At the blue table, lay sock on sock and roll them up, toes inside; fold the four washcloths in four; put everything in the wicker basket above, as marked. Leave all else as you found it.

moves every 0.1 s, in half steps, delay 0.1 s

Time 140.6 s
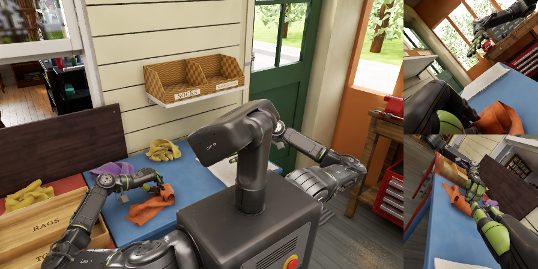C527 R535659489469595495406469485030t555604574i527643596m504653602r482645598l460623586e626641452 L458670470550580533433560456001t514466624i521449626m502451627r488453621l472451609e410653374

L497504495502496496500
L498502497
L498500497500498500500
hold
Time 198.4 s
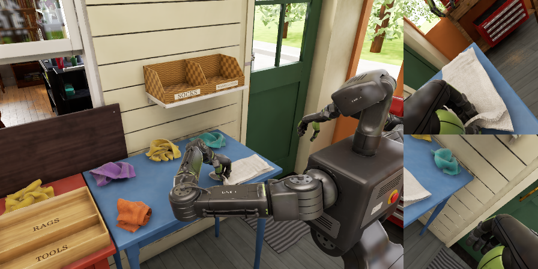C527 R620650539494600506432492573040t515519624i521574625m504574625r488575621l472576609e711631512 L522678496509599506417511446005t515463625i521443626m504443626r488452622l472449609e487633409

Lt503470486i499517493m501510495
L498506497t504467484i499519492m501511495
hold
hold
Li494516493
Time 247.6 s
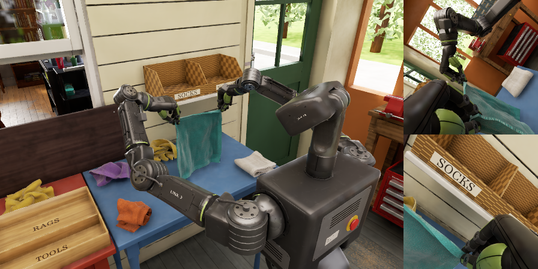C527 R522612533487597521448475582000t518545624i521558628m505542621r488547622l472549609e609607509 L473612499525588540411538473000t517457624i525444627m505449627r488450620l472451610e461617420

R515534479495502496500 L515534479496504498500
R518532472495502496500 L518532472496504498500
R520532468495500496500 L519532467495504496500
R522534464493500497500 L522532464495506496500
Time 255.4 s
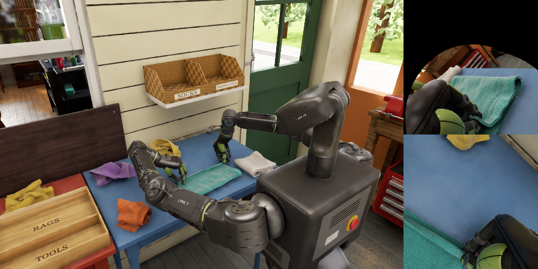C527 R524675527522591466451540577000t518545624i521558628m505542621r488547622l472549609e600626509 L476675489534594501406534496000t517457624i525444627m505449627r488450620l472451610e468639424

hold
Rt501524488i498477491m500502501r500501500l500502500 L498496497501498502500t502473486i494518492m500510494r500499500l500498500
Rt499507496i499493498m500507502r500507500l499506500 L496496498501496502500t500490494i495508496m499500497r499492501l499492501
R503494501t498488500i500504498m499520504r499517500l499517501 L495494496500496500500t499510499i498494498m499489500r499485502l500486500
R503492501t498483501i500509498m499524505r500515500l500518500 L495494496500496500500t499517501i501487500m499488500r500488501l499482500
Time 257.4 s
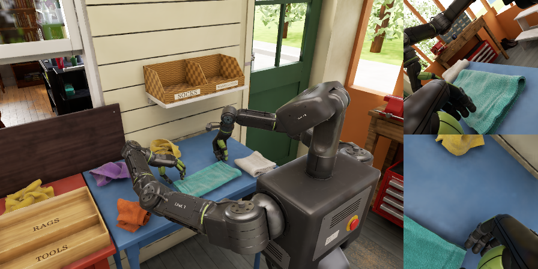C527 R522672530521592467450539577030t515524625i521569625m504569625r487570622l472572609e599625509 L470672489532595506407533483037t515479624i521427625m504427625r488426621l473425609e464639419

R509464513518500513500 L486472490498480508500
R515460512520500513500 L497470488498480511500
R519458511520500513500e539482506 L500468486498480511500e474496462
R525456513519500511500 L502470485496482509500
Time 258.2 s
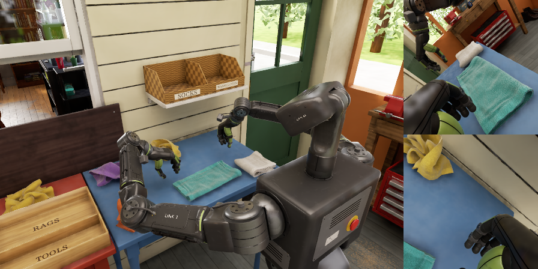C527 R528656538505600492446510584030t515524625i521569625m504570625r487570622l472572609e614619511 L467660483516598509412518455038t515480624i521427625m504427625r488426621l473425609e453639403

R503494501
hold
hold
R508496502501498502500 L508500497501498502500
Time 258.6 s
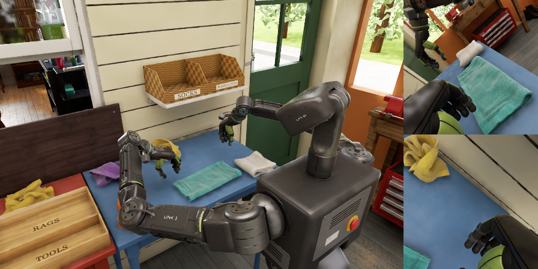C527 R528655539505600493446508584030t515524625i521569625m504570625r487570622l472572609e614619511 L467660483516598508413518454038t515480624i521427625m504427625r488426621l473425609e453639402

R519494507504494502500 L516504495499496503500
R535490513506490506500 L525510491499494503500
R545488519510486508500 L532516487499492503500
R552488522511484510500 L536518486498490504500
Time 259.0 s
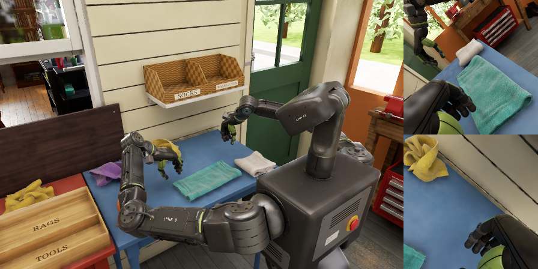C527 R532654541503600496442505582030t515524625i521569625m504570625r487570622l472572609e619619511 L470661482514599508414516452038t515480624i521427625m504427625r488426621l473425609e453641400

R554488522511484510500 L535520487497490502500
R555488519511482510500 L527524490497490502500
R554488518511480510500e569504482 L519526493498490504500
R553492516508478509500e565502480 L513524494499492503500
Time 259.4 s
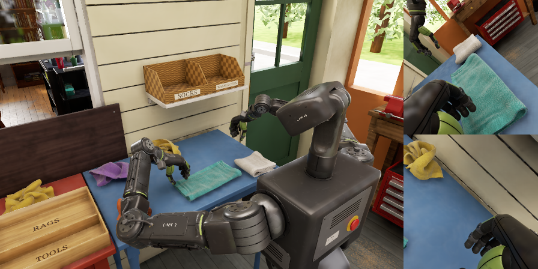C527 R543652546496600504432494573030t515524625i521569625m504570625r487570622l472572609e634621508 L477667479511599507417513445038t515480624i521427625m504427625r488426621l473425609e452645395

R552494514506476510500 L510526494
R548494512508478512500 L508528495498498501500
R544494510508478512500 L505526497
R534496505505484508500 L503518498
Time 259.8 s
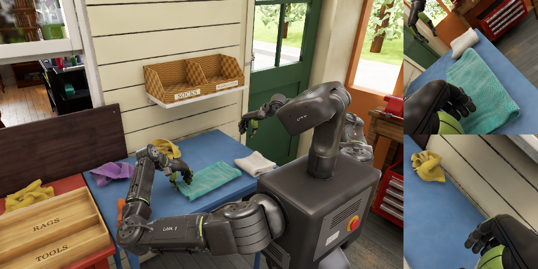C527 R555650550486599510421483558030t515524625i521569625m504570625r487570622l472572609e651623502 L480673478509599506419511442038t515480624i521427625m504427625r488426621l473425609e453649392

R521496503505490504500 L501512497501500502500
R509496499
hold
hold
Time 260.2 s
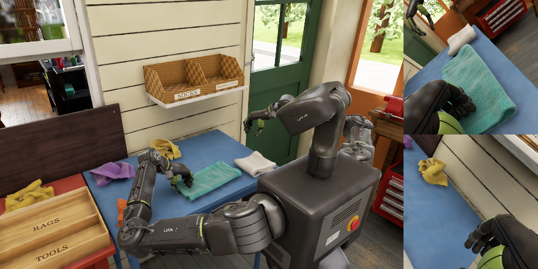C527 R559650551482598512417479552030t515524625i521569625m504570625r487570622l472572609e654623501 L480676478508599507419511442038t515480624i521427625m504427625r488426621l473425609e453649392

hold
hold
hold
R498498497
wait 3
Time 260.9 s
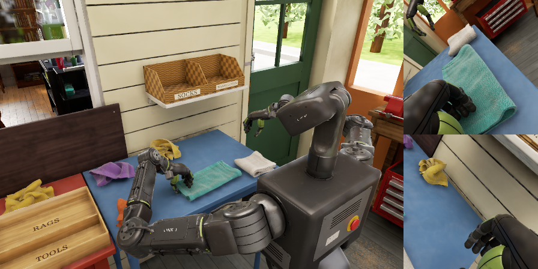C527 R559650551483598511417479552030t515524625i521569625m504570625r487570622l472572609e654623501 L480676478508599507419511442038t515480624i521427625m504427625r488426621l473425609e453649392

L502500499
L502502499
hold
L501502497
L501502497
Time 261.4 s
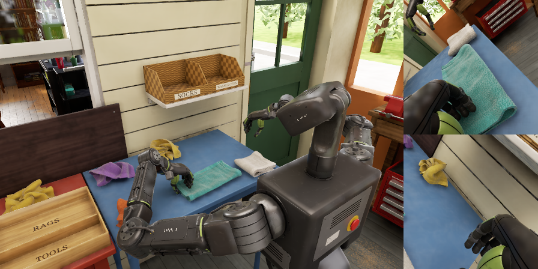C527 R559650551483598511417479552030t515524625i521569625m504570625r487570622l472572609e654623501 L480677478508599507419511442038t515480624i521427625m504427625r488426621l473425609e453650392

L501504497
hold
hold
hold
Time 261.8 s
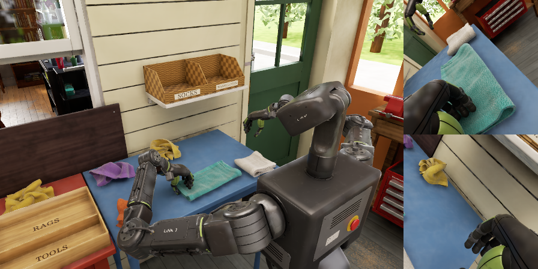C527 R559650551483598511417479552030t515524625i521569625m504570625r487570622l472572609e654623501 L480677478508599507419511442038t515480624i521427625m504427625r488426621l473425609e453650392

L500500500
L500502500
hold
L501502497
L501502497
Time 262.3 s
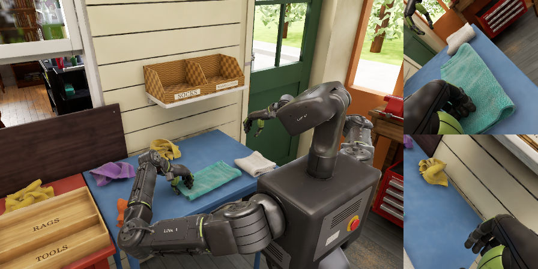C527 R559650551482598511417479552030t515524625i521569625m504570625r487570622l472572609e654623501 L480678478508599507419511442038t515480624i521427625m504427625r488426621l473425609e453650392

L501502497
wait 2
Lt500495500i500504500m500504500r500505500l500506500
hold
Lt500495500i500505500m500505500r500505500l500505500
L499504498t500496500i500505500m500505500r500505500l500505500
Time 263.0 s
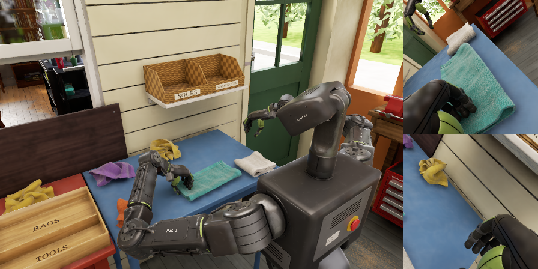C527 R559650551482598511417479552030t515524625i521569625m504570625r487570622l472572609e654623501 L480678478508599507419511442032t515476624i521429625m504429625r488430621l473429609e453650392

Lt500496500i500505500m500505500r500505500
Lt500496500i500505500m500505500r500505500l500505500
Lt500496500i500505500m500505500r500505500l500504500
Lt500496500i500506500m500505500r500505500l500504500
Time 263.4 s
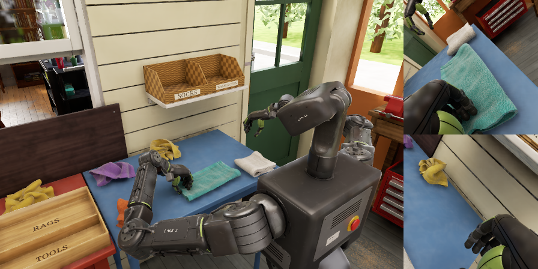C527 R559650551482598511417479552030t515524625i521569625m504570625r487570622l472572609e654623501 L480678479508599507419511442023t515472624i521434626m504434625r488436622l473434609e453650392

L498506497t500496500i500506500m500505500r500505500l499504500
Lt500495500i500507500m500505500r500505500l499504500
L498506497t500495500i500508499m500506500r500505500l500504500
Lt500495500i500509499m500506500r500505500l500505500
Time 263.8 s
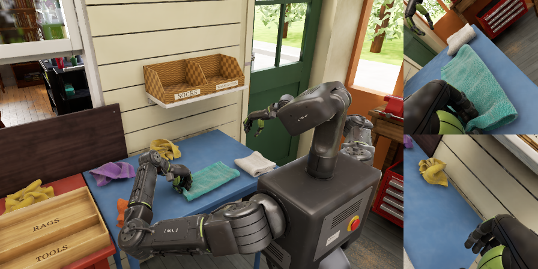C527 R559650551482598511417479552030t515524625i521569625m504570625r487570622l472572609e654623501 L480678479509599507419511442014t515468625i521438626m504439626r488442622l472440609e453650392

Lt500494500i500503499m500506500r500505500l500505500
L497506495t500493499m500507499r500505500l500505500
Lt500492499m500502499r500506500l500505500
Lt501491497i500508498m500504498r500503500l500503500
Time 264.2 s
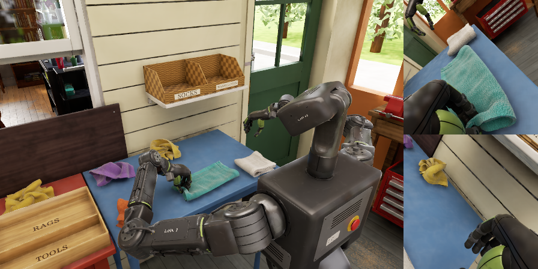C527 R559650551482598511417479552030t515524625i521569625m504570625r487570622l472572609e654623501 L480678479509599507419511442008t515465625i521441626m504443627r487448622l472446609e453650392

L498506497t502479492i499515495m501507496
Lt503469485i499521492m501511495
Lt504468484i499521491m501511495
Li498520492
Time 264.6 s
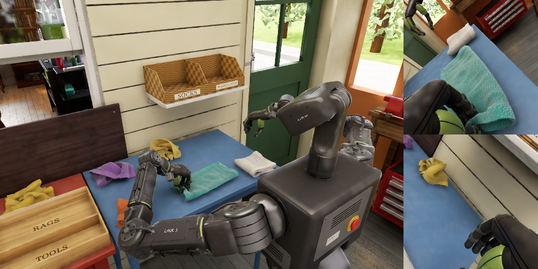C527 R559650551482598511417479552030t515524625i521569625m504570625r487570622l472572609e654623501 L480678479509599507419511442004t515462625i522442626m504443626r487451622l472449609e453650392

hold
hold
Lt504471486
hold
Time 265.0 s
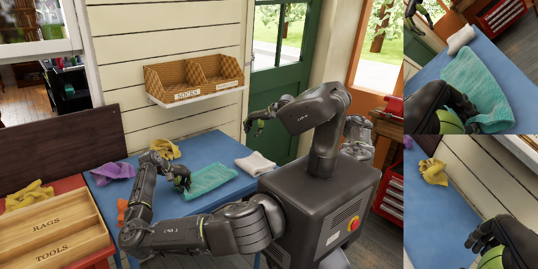C527 R559650551482598511417479552030t515524625i521569625m504570625r487570622l472572609e654623501 L480677478509599507419511442002t515460624i523443626m504443626r487451622l472449609e453650392

hold
L498504497
hold
L498506497
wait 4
L499500498498498501500
L502494499497498502500
L503486501495500503500
L507474503496500505500
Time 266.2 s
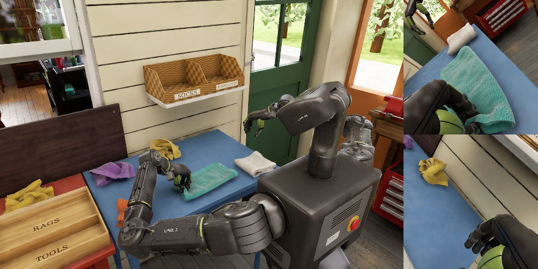C527 R559650551483598511417479552030t515524625i521569625m504570625r487570622l472572609e654623501 L480677479508599506420510441002t515460624i523443626m504443626r487451622l472449609e453650392

L512464507496498505500
L515460509494498506500
L521454515494500509500
L527452521492500510500
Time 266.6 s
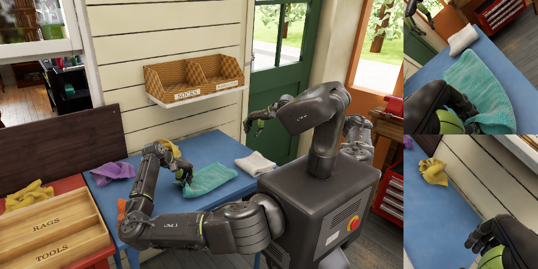C527 R559650551483598511417479552030t515524625i521569625m504570625r487570622l472572609e654623501 L483669481503600502420504441002t515460624i523443626m504444626r487451622l472449609e454645399

R501498497 L532454525492498510500
L536458527493496512500
L537466528491498513500
L541472531493498512500
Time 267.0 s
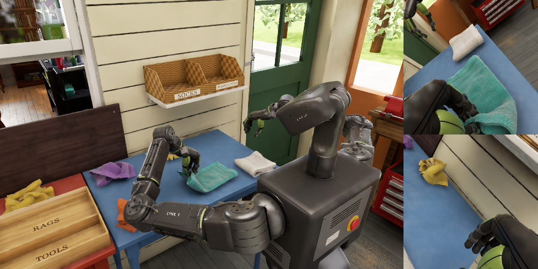C527 R559650551483598511417479552030t515524625i521569625m504570625r487570622l472572609e654623501 L489661485496600496420495440002t515460624i523443626m504444626r487451622l472449609e456639407

L544478531492498510500
L545482533492498510500
L546486535491498513500
L546492535491498513500
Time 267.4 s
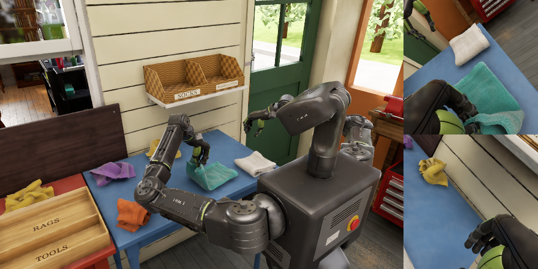C527 R559650551483598511417479552030t515524625i521569625m504570625r487570622l472572609e654623501 L498657493488599490422484439002t514461624i523444626m504444625r487451622l472449609e462633420

L548500534491500513500l500501500
L545508533491500513500
L545514533491500513500
L545520533490500514500
